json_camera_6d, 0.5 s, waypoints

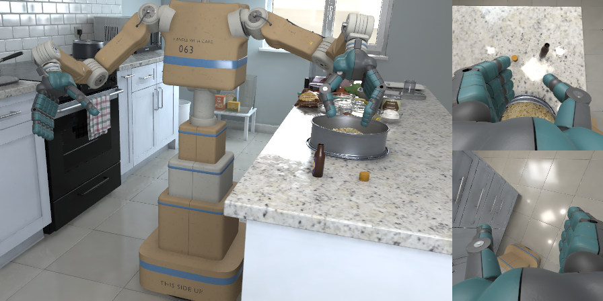R -533 -102 1472, 36 90 -24, -93 38 2, 156, tips 0 -96 181, 43 93 184, 14 93 184, -14 93 184, -43 93 184. L 336 -108 1190, -18 94 -29, -97 -12 23, 67, tips 0 48 180, 43 -45 183, 14 -45 183, -14 -45 183, -43 -45 183. Camera 1324, 4 -95 -31
{"right": {"position": [-0.533, -0.102, 1.472], "rotation": [-0.106, -0.214, -0.971, -0.925, 0.379, 0.017], "gripper": 0.156, "thumb": [0.000, -0.096, 0.181], "index": [0.043, 0.093, 0.184], "middle": [0.014, 0.093, 0.184], "ring": [-0.014, 0.093, 0.184], "little": [-0.043, 0.093, 0.184]}, "left": {"position": [0.336, -0.108, 1.190], "rotation": [-0.182, -0.317, -0.931, -0.967, -0.115, 0.228], "gripper": 0.067, "thumb": [0.000, 0.048, 0.180], "index": [0.043, -0.045, 0.183], "middle": [0.014, -0.045, 0.183], "ring": [-0.014, -0.045, 0.183], "little": [-0.043, -0.045, 0.183]}}

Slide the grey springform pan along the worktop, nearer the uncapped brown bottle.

{"right": {"position": [-0.533, -0.103, 1.472], "rotation": [-0.107, -0.216, -0.971, -0.925, 0.379, 0.017], "gripper": 0.156, "thumb": [0.000, -0.096, 0.181], "index": [0.043, 0.093, 0.184], "middle": [0.014, 0.093, 0.184], "ring": [-0.014, 0.093, 0.184], "little": [-0.043, 0.093, 0.184]}, "left": {"position": [0.497, -0.133, 1.313], "rotation": [-0.382, -0.326, -0.865, -0.869, -0.192, 0.456], "gripper": 0.068, "thumb": [0.000, 0.049, 0.180], "index": [0.043, -0.045, 0.183], "middle": [0.014, -0.045, 0.183], "ring": [-0.014, -0.045, 0.183], "little": [-0.043, -0.045, 0.183]}}
